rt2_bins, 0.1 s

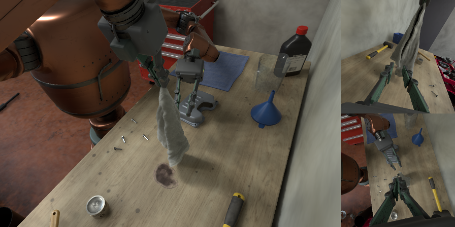R 560 -210 1250, 1 35 -94, 100 -3 0, 1. L 560 -113 1060, 20 -92 -35, -98 -21 0, 29. Camera 777 -535 1533, -37 59 -72, 89 44 -10

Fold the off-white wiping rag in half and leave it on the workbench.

0 128 128 128 128 128 128 254 129 124 127 128 128 128 200
